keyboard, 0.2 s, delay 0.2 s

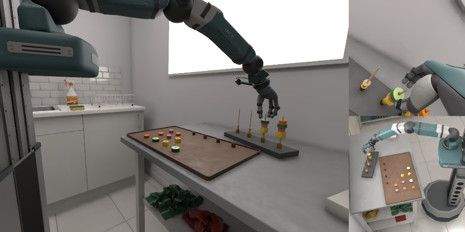R 409 105 721, 0 100 0, 95 0 31, 39, tips 15 20 125, 24 74 126, 6 74 125. Base. Camera 257, 0 16 99, 100 -2 0

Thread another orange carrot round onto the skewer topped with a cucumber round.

> a30 r12 w11 q2 x4 middle 0 -1 0
